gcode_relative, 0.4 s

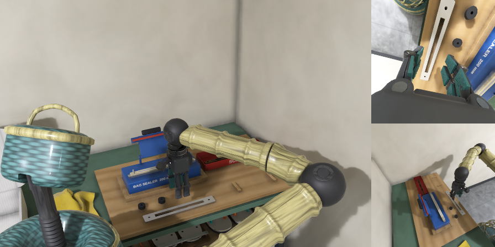R 563 -117 939, 0 1 -100, 77 64 1, 54. Camera -472 -502 1777, 84 28 -47, 30 -95 -3

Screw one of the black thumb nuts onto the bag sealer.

G91 G1 X-0.8 Y-0.4 Z-11.4 A0.3 B0.1 C0.0 S56.5
